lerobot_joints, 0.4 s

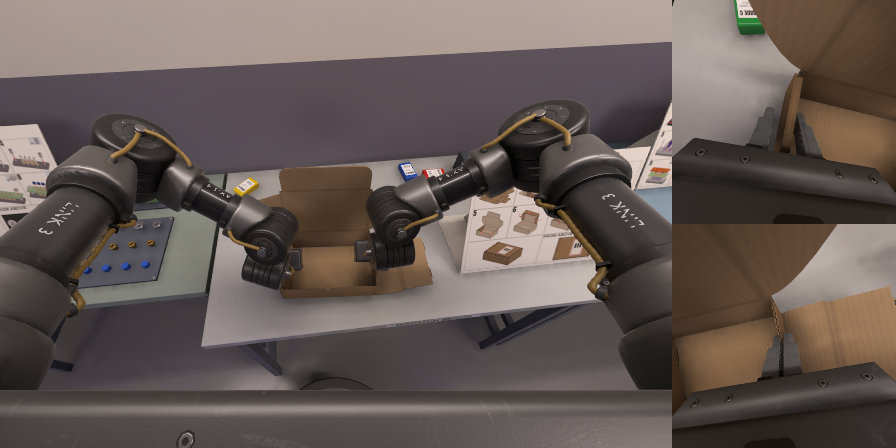R joints 83 9 -121 111 -64 -46 7, 486 -94 54, 48 4 -88, 5 -100 -2, 2. L joints 81 10 -126 113 -70 -56 21, 481 135 41, 57 2 -82, 5 -100 1, 29. Torso joints 852. Base. Head 0 54. Camera 122 0 688, 58 0 -81, 0 -100 0
{"right_j1.pos": 83.3, "right_j2.pos": 9.4, "right_j3.pos": -121.4, "right_j4.pos": 110.5, "right_j5.pos": -64.0, "right_j6.pos": -45.6, "right_j7.pos": 7.3, "right_grip.pos": 2, "left_j1.pos": 80.6, "left_j2.pos": 9.9, "left_j3.pos": -125.9, "left_j4.pos": 112.9, "left_j5.pos": -70.0, "left_j6.pos": -56.0, "left_j7.pos": 20.8, "left_grip.pos": 26, "t1.pos": 852.0, "forward.pos": 0.0, "left.pos": 0.0, "turn_left.pos": 0.0, "pan.pos": 0.0, "tilt.pos": 54.5}

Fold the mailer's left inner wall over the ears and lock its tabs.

{"right_j1.pos": 83.2, "right_j2.pos": 8.9, "right_j3.pos": -121.6, "right_j4.pos": 109.7, "right_j5.pos": -65.4, "right_j6.pos": -45.2, "right_j7.pos": 8.9, "right_grip.pos": 0, "left_j1.pos": 81.6, "left_j2.pos": -0.8, "left_j3.pos": -129.6, "left_j4.pos": 107.2, "left_j5.pos": -79.1, "left_j6.pos": -48.0, "left_j7.pos": 29.8, "left_grip.pos": 24, "t1.pos": 851.3, "forward.pos": 0.0, "left.pos": 0.0, "turn_left.pos": 0.0, "pan.pos": 0.0, "tilt.pos": 54.4}
